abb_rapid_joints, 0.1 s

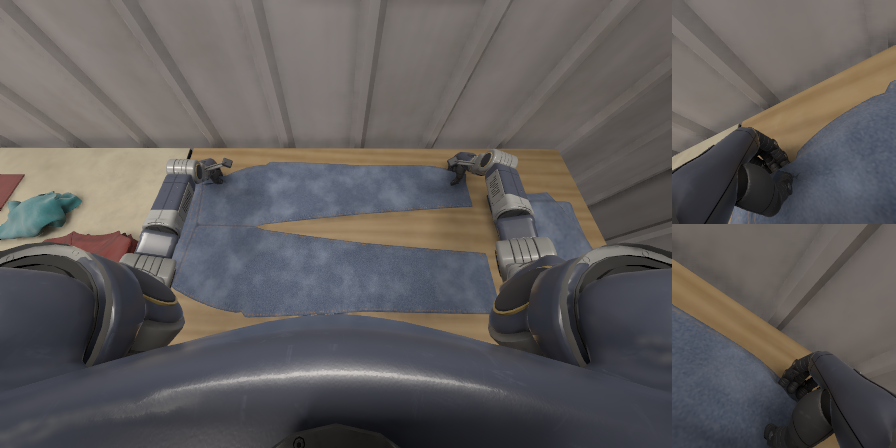R joints 49 46 -53 42 44 -39 -13, 608 -441 836, 0 0 -100, 99 -12 0, 48, tips 15 14 124, 21 77 126, 4 76 125, -12 75 122, -27 77 109. L joints 56 41 -64 54 26 -42 18, 581 434 834, 0 0 -100, -94 -34 0, 2, tips 17 -46 118, 21 -62 124, 4 -64 123, -12 -67 122, -28 -68 110. Torso joints 699. Base. Head 0 66. Camera 92 0 1537, 41 0 -91, 0 -100 0
T_ROB_R: MoveAbsJ [48.7,45.5,-53.5,41.7,44.3,-39.4,-12.9], vmax, fine, tool0;
T_ROB_R: g_MoveTo 47.8;
T_ROB_R: Set_thumb [14.8,13.6,124.5];
T_ROB_R: Set_index [20.9,76.8,125.7];
T_ROB_R: Set_middle [4.2,76.1,125.0];
T_ROB_R: Set_ring [-12.4,74.8,121.8];
T_ROB_R: Set_little [-27.3,76.9,109.0];
T_ROB_L: MoveAbsJ [56.3,41.1,-64.0,54.3,26.1,-41.9,17.7], vmax, fine, tool0;
T_ROB_L: g_MoveTo 2.4;
T_ROB_L: Set_thumb [16.7,-45.9,117.8];
T_ROB_L: Set_index [21.0,-62.1,123.5];
T_ROB_L: Set_middle [4.3,-64.4,123.3];
T_ROB_L: Set_ring [-12.3,-67.1,121.7];
T_ROB_L: Set_little [-27.6,-68.5,109.6];
Set_torso [698.9];
Set_base [0.0,0.0,0.0];
Set_head [0.1,65.9];

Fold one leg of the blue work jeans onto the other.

T_ROB_R: MoveAbsJ [49.4,44.9,-53.6,42.4,43.8,-39.5,-12.9], vmax, fine, tool0;
T_ROB_R: g_MoveTo 38.6;
T_ROB_R: Set_thumb [14.8,18.6,124.5];
T_ROB_R: Set_index [20.9,70.8,125.7];
T_ROB_R: Set_middle [4.1,72.6,125.0];
T_ROB_R: Set_ring [-12.4,69.8,121.8];
T_ROB_R: Set_little [-27.3,71.9,109.0];
T_ROB_L: MoveAbsJ [56.5,40.7,-64.1,54.3,25.9,-41.9,17.6], vmax, fine, tool0;
T_ROB_L: g_MoveTo 0.0;
T_ROB_L: Set_thumb [17.7,-56.9,113.8];
T_ROB_L: Set_index [20.0,-50.1,120.5];
T_ROB_L: Set_middle [4.3,-58.3,122.0];
T_ROB_L: Set_ring [-12.3,-61.1,121.7];
T_ROB_L: Set_little [-27.6,-62.5,109.6];
